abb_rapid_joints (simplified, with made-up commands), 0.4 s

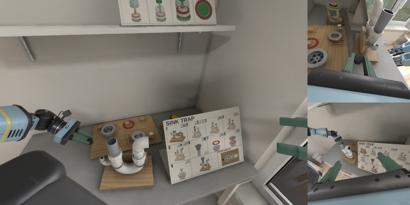R joints 63 49 -27 117 -76 66 -19, 442 -138 422, 23 89 -40, 96 -27 -4, 110. L joints 67 95 -88 86 -19 63 -112, 341 504 164, 32 -76 -56, -92 -40 1, 26. Torso joints 500. Base. Camera 116 40 645, 75 38 -55, 45 -89 0
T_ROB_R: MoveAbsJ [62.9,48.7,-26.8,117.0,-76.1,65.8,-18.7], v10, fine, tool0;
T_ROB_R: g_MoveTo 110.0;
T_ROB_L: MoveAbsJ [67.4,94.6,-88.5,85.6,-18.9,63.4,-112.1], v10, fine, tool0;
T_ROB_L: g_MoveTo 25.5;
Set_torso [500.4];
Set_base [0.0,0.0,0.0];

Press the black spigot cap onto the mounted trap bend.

T_ROB_R: MoveAbsJ [63.0,48.6,-26.9,117.0,-76.1,65.8,-18.6], v10, fine, tool0;
T_ROB_L: MoveAbsJ [67.1,95.7,-85.4,94.8,-26.7,70.1,-112.8], v200, fine, tool0;
T_ROB_L: g_MoveTo 0.1;
